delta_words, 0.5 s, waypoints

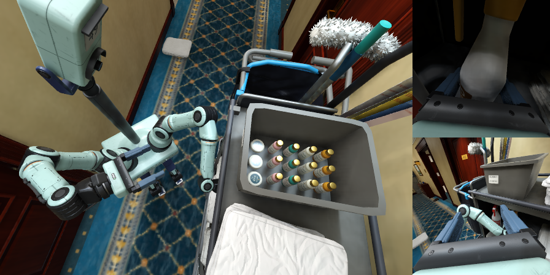R -132 538 149, 83 18 52, 54 -3 -84, 84. L 249 917 114, 95 30 -10, -10 0 -99, 81. Camera 1956, 4 92 39, 100 -5 0

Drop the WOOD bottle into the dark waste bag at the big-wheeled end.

R left 1 L left 91 up 41 away 34 tipaway 0 close 6
